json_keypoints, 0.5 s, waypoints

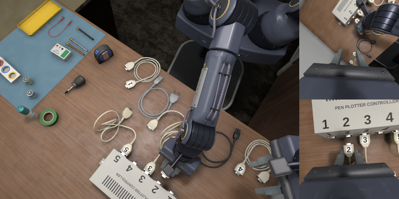R 714 -9 37, 42 -9 -91, -21 -98 0, 30. L 663 157 284, 23 -17 -96, -89 -43 -14, 43. Camera 762 -58 771, -31 -15 -94, -43 90 0
{"right": {"points": [663.9, 1.5, 145.9, 719.0, 15.0, 37.2, 708.4, -33.8, 37.3]}, "left": {"points": [634.6, 177.3, 399.1, 634.3, 143.7, 279.6, 690.8, 170.7, 288.6]}}

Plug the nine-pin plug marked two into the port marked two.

{"right": {"points": [676.8, -4.1, 143.8, 731.1, 5.9, 35.3, 723.0, -34.2, 35.2]}, "left": {"points": [634.7, 177.7, 398.2, 634.3, 144.1, 278.8, 690.8, 171.0, 287.8]}}
